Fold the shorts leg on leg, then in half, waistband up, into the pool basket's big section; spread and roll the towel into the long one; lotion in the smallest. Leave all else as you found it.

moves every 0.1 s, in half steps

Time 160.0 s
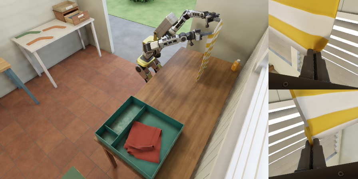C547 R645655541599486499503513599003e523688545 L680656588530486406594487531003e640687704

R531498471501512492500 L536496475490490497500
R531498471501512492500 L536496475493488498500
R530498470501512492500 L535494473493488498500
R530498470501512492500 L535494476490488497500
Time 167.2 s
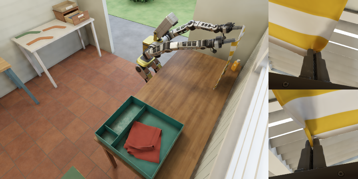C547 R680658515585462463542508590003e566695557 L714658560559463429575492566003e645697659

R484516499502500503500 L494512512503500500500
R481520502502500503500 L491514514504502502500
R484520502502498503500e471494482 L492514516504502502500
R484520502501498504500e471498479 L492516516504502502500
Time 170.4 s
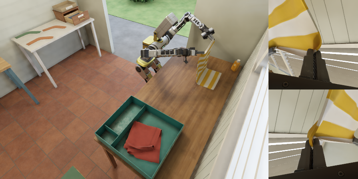C547 R642702541599510509487553584003e516697538 L678702589519510402584446511003e646697711

R475532517485492506500 L479530521510510487500
R475532517485490504500 L477530520509510486500
R475532517485490504500e478524487 L477532520509510486500
R475534517485490504500e479524489 L477532520509510486500
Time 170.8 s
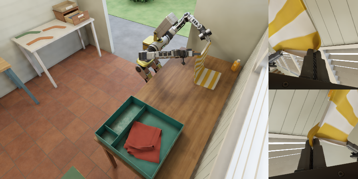C547 R637709545598514514480561576003e511701536 L673708593513515402579439501003e646700716

R473532518485490504500e480520493 L477530520508510487500
R473532518486492505500e478518494 L477532520508510487500
R473532518485492506500e479516496 L477532520509510486500e501520522
R475532517484490505500e481518494 L477532520509510486500e503524520
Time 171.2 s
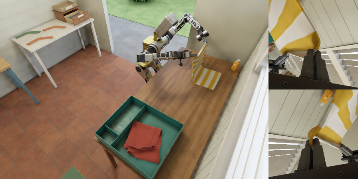C547 R632714548597518519474567569003e507705534 L668714597508518402574433493003e646704721

R475532517485490504500e481522494 L477532520508510487500e503524520
R473532518485490504500e482524493 L477530520508510487500e503524520
R474532519485490504500e482526493 L477532520509510486500e502526519
R475532517485490504500e482528493 L477532520509510486500e502528519
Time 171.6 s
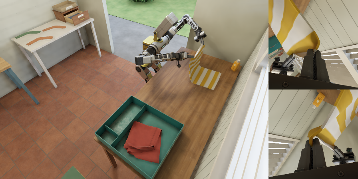C547 R626721553594523524467574559003e503710533 L662721601502524403566426484003e646709725

R475532517486490505500e484532492 L477532520509510486500e502530519
R473532518485490504500e484532492 L477532520508510487500e503530518
R475530517485492504500e485530494 L479530519508508487500e502530516
R483520510490494503500 L488520511506506491500e502518509
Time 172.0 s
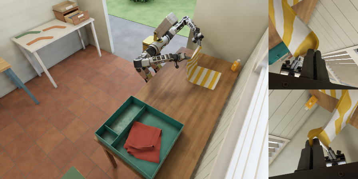C547 R621727556592527528462578549003e499717532 L657727605498528404558422476003e647715729

Le501506504
L501502502
hold
hold
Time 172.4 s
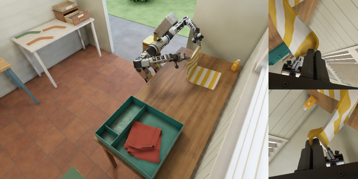C547 R621728556592528529461579548003e499718531 L657727605498528404557422476003e647716729

hold
hold
hold
hold
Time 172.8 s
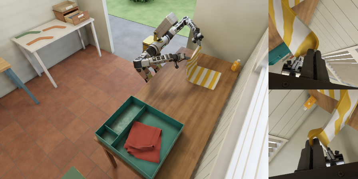C547 R621728556592528529461579548003e499718531 L657727605498528404557422476003e647716729

hold
hold
hold
hold
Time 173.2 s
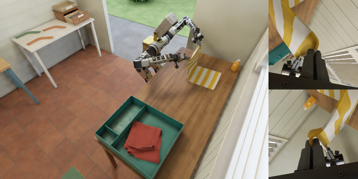C547 R621728556592528529461579548003e499718531 L657727605498528404557422476003e647716729

hold
hold
R502502496 L504502499 B498500500
R504502495 L506502498 B497500500
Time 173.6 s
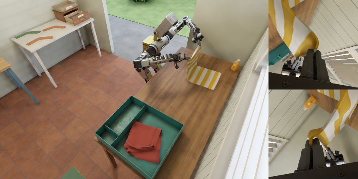C547 R621728556592528529461579548003e499718531 L657727605498528404557422475003e647716729

R506500495 L509500496 B495500500
R510502493 L512500493 B494500500
R512502489 L514502492 B492500500
R515500486 L517502490 B491500500
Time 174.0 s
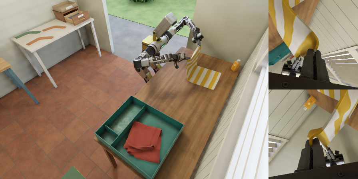C547 R621728556592528529461579548003e499718532 L657727605498529404557422475003e646716729

R516502485 L519500488 B489500500
R518502484 L522500486 B488500500
R520502483 L524502485 B487500500
R523500480 L525502483 B486500500
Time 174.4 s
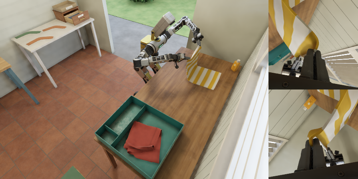C547 R621728556592528529461579548003e499717534 L657727605498529404557422475003e644716729

R524502479 L527500482 B485500500
R524502479 L527500482 B484500500
R526502481 L528502481 B484500500
R526502481 L528502481 B484500500
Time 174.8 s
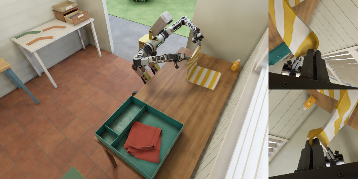C547 R621728557592528529461579548003e498717537 L657727605498529404557422475003e641716728

R526500478 L528502481 B484500500
R526500478 L528500481 B484500500
R524502479 L528500481 B484500500
R524502479 L527500482 B484500500
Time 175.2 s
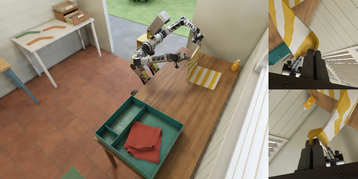C547 R621728557592528529461579548003e498718540 L657727605498529404557422475003e639716727

R523502480 L525500483 B485500500
R521502481 L525502483 B486500500
R521502481 L522502483 B487500500
R518502484 L519502486 B488500500
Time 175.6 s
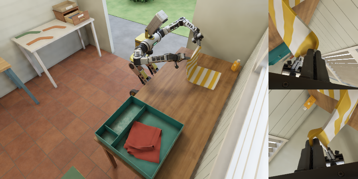C547 R621728557592528529461579548003e498719543 L657727605498529404557422475003e636717726

R515502486 L519500488 B490500500
R513502488 L517502490 B491500500
R512502489 L514502492 B493500500
R508502491 L511500494 B494500500
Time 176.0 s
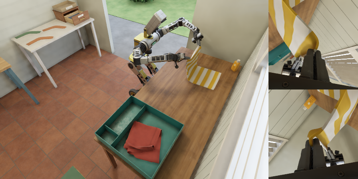C547 R620728557592528529461579548003e498719545 L657727606498529404557422475003e634717726

R505502494 L508500497 B496500500
R502502496 L506502498
hold
hold
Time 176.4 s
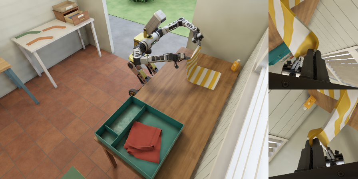C547 R620728557592528529461579548003e498719546 L657727605498529404557422475003e633717726

hold
hold
R500500500500500500500 L500500500500500500500
R498500501
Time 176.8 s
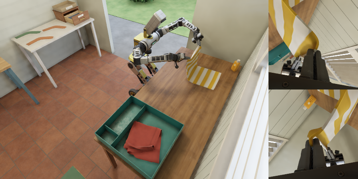C547 R621728557592528529461579548003e498720546 L657727605498528404558422476003e633717726

R487512510493494500500 L489512508502506493500
R474524519483488500500 L474524519507514482500
R467530525478484501500 L465530527509518478500
R466530528477482503500 L463532528509518478500
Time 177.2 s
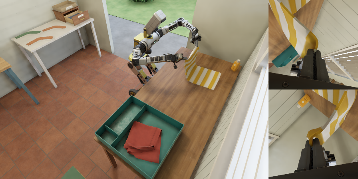C547 R615732561589532533457583535003e495721545 L651732609492533406545417467003e633719729

R466532528477482503500 L464534525507518480500
R466532528477482503500 L464532525507518480500
R465532527477482503500 L464530525509518478500
R465532527480482503500 L465530527509518478500
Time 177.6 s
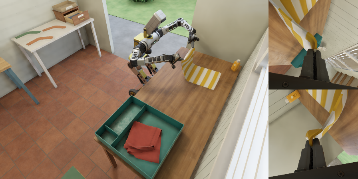C547 R608739567584539539453587514003e490724545 L644739615486540409527413458003e632722734

R466532528480482503500 L465532527509518478500
R468532527477482503500 L465532527507518480500
R467530525477482503500 L465532527507518480500
R465530527478482501500 L467532525509518478500
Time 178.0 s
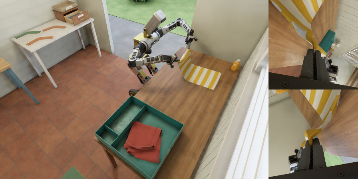C547 R601745572578546542451587496003e486725545 L637745620482546413510413452003e630724738

R467534525481484502500 L468534524508516481500
R470536523484484502500 L470536523506516485500
R473538521484484502500 L471540522506516488500
R473538521484486502500 L473540521506514485500
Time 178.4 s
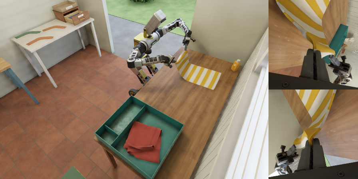C547 R595753577573552544451585479003e483727546 L631753625478553418494415447003e629726741

R473538521484486502500 L473538521506514485500
R473538521486484501500 L471538522506516485500
R473538521486484501500 L471538522505516486500
R470538520484484502500 L473538521505516486500
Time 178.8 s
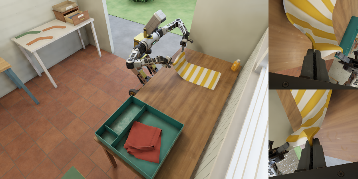C547 R588762582566559546454581463003e480730546 L624762630475559423477419446003e628728744

R470538520484484502500e490500503 L473538521506514485500e496504508
R472540519486486501500 L473538521506514485500e494498509
R473538521484486499500 L473536521505516486500
R473538521484486502500 L473538521505516486500
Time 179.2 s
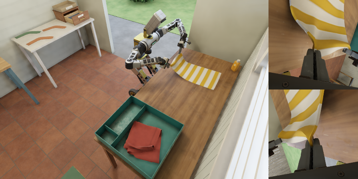C547 R582771587561564546459575449003e478731546 L618770635473565429463425446003e627729745

R476534518488488504500 L476536518507510490500
R478530514494494505500 L479530516506504495500
R480528513496498505500 L481528514507502500500
R481528514496498508500 L481528514509502498500
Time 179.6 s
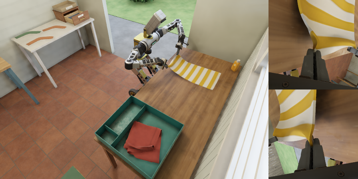C547 R578776589557568545459572444003e477732546 L614776638473568432458428444003e627731747

R482528513496498508500 L481528514509502498500
R481528514496498508500 L482528513508502497500
R480528513496498505500 L482528513506502498500
R482526513496498505500 L482526513507502500500
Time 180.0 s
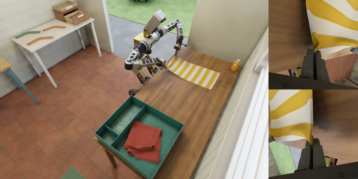C547 R574782592553572544456568442003e476733546 L610782641473572436457432441003e627731747

R489516508 L487518510
R495506504
R497502500498500501500 L500500503502500499500
hold
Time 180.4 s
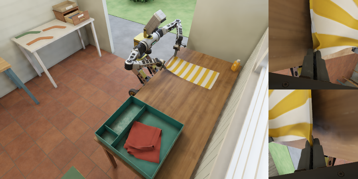C547 R572785594552574544455567441003e476733547 L608785642473574438456433440003e627732747

hold
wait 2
R496504501 L496504505
R491506504501500502510 L493508510500502500510
R490504503501500502508 L494506509500502500508
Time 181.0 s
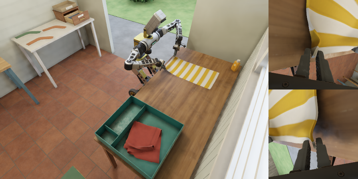C547 R571785594551574544455567441012e476734547 L607786643472574438456433440012e626732748

R494500499500500500509 L499500506500500500509
R498498497 L502498503
R498496497500500500506 L504496502500500500511
R494486492503498500500 L508486507498502501500
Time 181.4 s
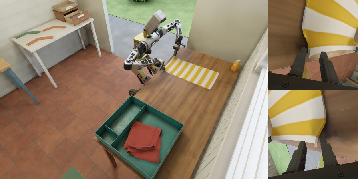C547 R570785593551574544455567441028e474734547 L608785644472574438456433440027e626733749

R490474487504498499505 L510474513498504504506
R489470486504496499500 L509470516499504506500
R491470484504496499506 L511470514498504504505
R491470484507496500500 L511470514496504505500
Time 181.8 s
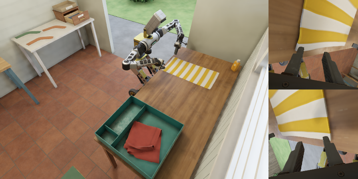C547 R568779591551572548456569442039e470735549 L610779647469572438456431442038e623734753

R490470487506496498500 L510470513495504504500
R497482492497488490500 L506482505491512494500
R504496499490480480503 L502496496486520485504
R510502503487476477500 L501502492483524480500
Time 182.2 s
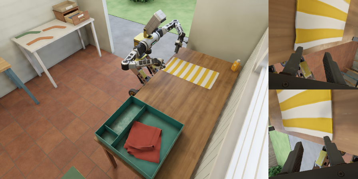C547 R568775589552568552470571436042e468736549 L611775648465568436447429453042e621736755

R510502503485474476500 L500502490481526479500
R508500504485474476500 L501500492480526480500
R508502504486476475503 L500500493480524480503
R508502504486476475500 L500500493480524480500
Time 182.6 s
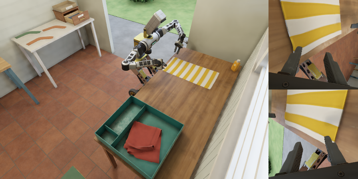C547 R569776590554564554496566425045e469737549 L611775646463564433429434475045e622736754

R508502504486476475500e504496499 L498502491481524479500
R508500504486476475500 L500502490481524479500
R507500502487474477503 L500502493481526482503
R507502502486474478500 L500500493481526482500
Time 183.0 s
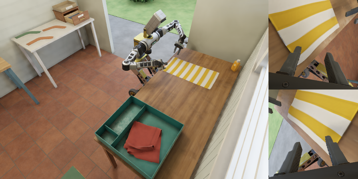C547 R571776590554560558522557421048e470736549 L611776644459560431418443499048e623737753

R508502504485476476500 L500500493481524479500
R508500504486476475500 L500502493481524479500
R507500502486476475504 L500502493480524480504
R507502502486476475500 L500502493480524480500
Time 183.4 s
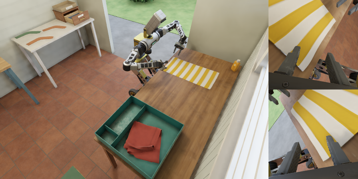C547 R573776591554557562545542421052e472737548 L611776643456557430412458522052e624737752

R506502505486474475500 L498500494481526479500
R506500505487474477500 L498500494481526479500
R507500502486476478503 L500502493480524480503
R508502504486476475500 L500502493481524482500
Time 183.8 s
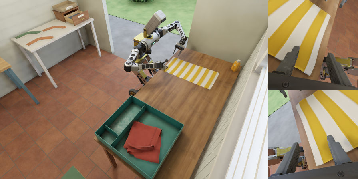C547 R574776592552554566565524428055e474738547 L611776641451554431413476543055e625738750

R505502504487478477500 L498502494483524480500e507492490
R504500502492486486500 L499500496489514488500
R501500502 L500498497496504495500
L500500500
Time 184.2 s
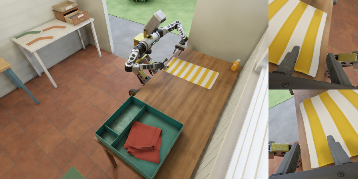C547 R575776593551553568573515434055e476739546 L611776640449553432416486552055e626737748

R500500500500500500500 L498500501500500500500
L500500500
R500500500
R500502500500500500497 L499502498500500500497
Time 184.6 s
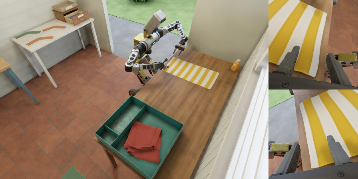C547 R575776592551553568573515434055e476739546 L611776640449553432416486552054e626737748

R504512502498496494500 L498512494495504496500
R510522503498494487500 L498522487489506496500
R512526503496492485500 L498526484488506494500
R511526502496492485496 L498526484487508492496
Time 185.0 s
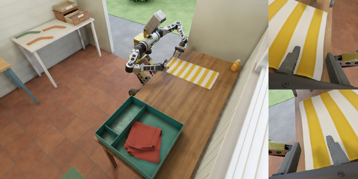C547 R577781593552550569577507437048e478741546 L610781638448550431418493556048e628738746

R512526503496492485500e512506496 L498526484487508492500
R511524504498494487500 L499526486488506494500
R507522502500496493500 L498522491492504496500
R503520500 L498520497
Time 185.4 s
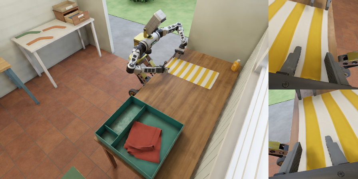C547 R579785594553547571580500440048e480743545 L610786635447547429420500560048e630741743

R501518502 L499518498
R498518501 L500516500
R500512500 L500510500
hold
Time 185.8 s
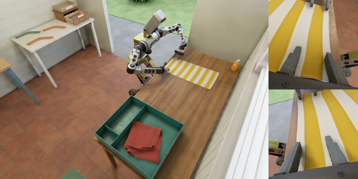C547 R579789594553547571580500440048e481744545 L610789635447547429420500560048e630742743

R500500500
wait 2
R500502500 L500502500
R500504500
R500506500 L500502500
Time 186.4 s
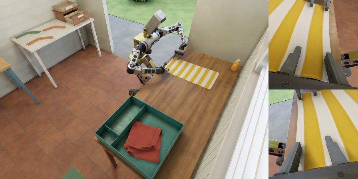C547 R579789594553547571580500440048e481744545 L610789635447547429420500560048e630742742

R500506500 L500504500
R500506500
L500506500
hold
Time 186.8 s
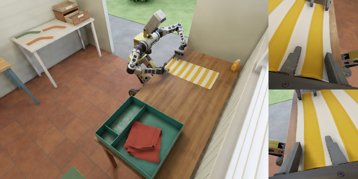C547 R579790594553547571580500440048e481744545 L610790635447547429420500560048e630742742

hold
L500506500
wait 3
R500506500
R500506500500500500492 L500504500503500500491
R500504500 L500506500
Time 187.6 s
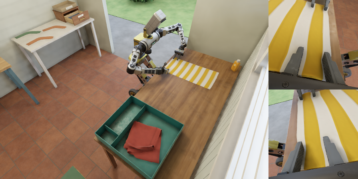C547 R579790594553546571580500440040e481744545 L610790635447547429420500560039e630742742

R500504500498500501500
hold
R500504500498500501492 L500506500502500499493
hold
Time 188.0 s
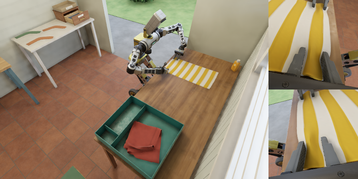C547 R579790594553547571580500440032e481744545 L610790635447547429420500560032e630742742

L500504500
hold
R500504500500500500492 L500506500500500500492
hold
hold
